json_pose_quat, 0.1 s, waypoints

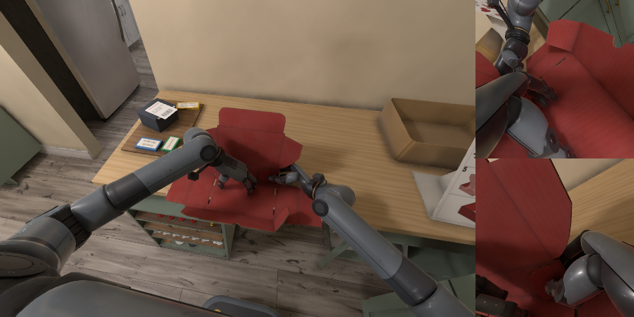R 542 -14 837, -6 93 -37, 99 1 -14, 1, tips 16 39 122, 24 57 125, 6 55 123, -14 43 56. L 480 97 818, 2 -1 -100, -5 100 -1, 82, tips 16 3 124, 28 -95 125, 6 -97 124, -13 -40 61. Base. Head 12 50. Camera 123 16 1408, 63 13 -77, 21 -98 0
{"right": {"position": [0.542, -0.014, 0.837], "rotation": [0.438, -0.611, -0.559, -0.350], "gripper": 0.001, "thumb": [0.016, 0.039, 0.122], "index": [0.024, 0.057, 0.125], "middle": [0.006, 0.055, 0.123], "ring": [-0.014, 0.043, 0.056]}, "left": {"position": [0.480, 0.097, 0.818], "rotation": [0.011, -0.026, 1.000, -0.004], "gripper": 0.082, "thumb": [0.016, 0.003, 0.124], "index": [0.028, -0.095, 0.125], "middle": [0.006, -0.097, 0.124], "ring": [-0.013, -0.040, 0.061]}, "base": [0.000, 0.000, 0.000], "head": [0.207, 0.873]}

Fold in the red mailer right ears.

{"right": {"position": [0.542, -0.017, 0.836], "rotation": [0.440, -0.618, -0.556, -0.339], "gripper": 0.000, "thumb": [0.017, 0.046, 0.119], "index": [0.024, 0.052, 0.123], "middle": [0.006, 0.050, 0.120], "ring": [-0.013, 0.042, 0.056]}, "left": {"position": [0.479, 0.099, 0.809], "rotation": [0.008, -0.027, 1.000, 0.004], "gripper": 0.067, "thumb": [0.016, -0.005, 0.125], "index": [0.028, -0.092, 0.125], "middle": [0.006, -0.093, 0.125], "ring": [-0.013, -0.041, 0.058]}, "base": [0.000, 0.000, 0.001], "head": [0.196, 0.871]}
